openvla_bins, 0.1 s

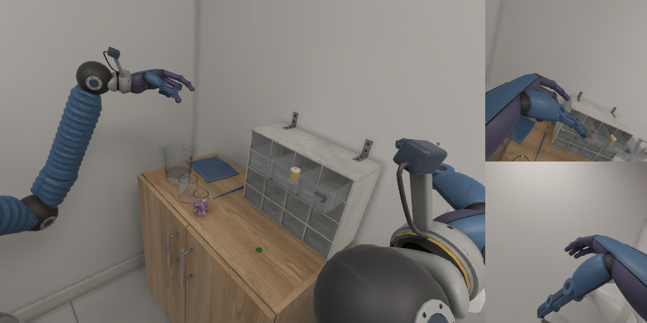R 263 -6 309, 36 -55 75, 93 19 -31, 116, tips 15 -27 139, 23 111 142, 6 111 142, -11 111 137. L -170 -199 778, 90 44 -4, -32 58 -75, 43, tips 15 2 143, 15 -79 142, 6 -34 80, -9 -32 71. Camera 634, 10 -88 -47

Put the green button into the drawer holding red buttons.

128 128 128 128 128 128 255 128 128 128 128 128 128 128 128 128 128 128 128 135 145 128 136 125 139 74 128 126 128 128 131 128 128 128 128 128 128 128
